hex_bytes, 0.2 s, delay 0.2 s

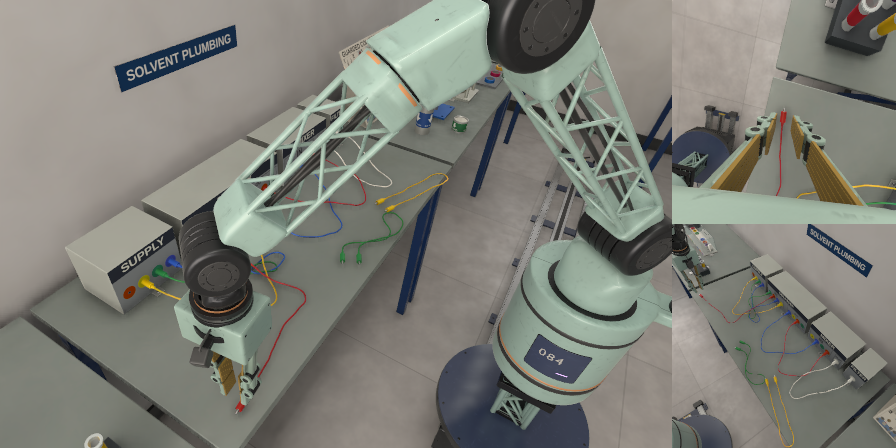R -141 753 415, 0 100 0, -91 0 41, 30. Camera 1651, 3 65 76, 100 -5 0

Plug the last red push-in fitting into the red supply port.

7CC800880800800800D3D
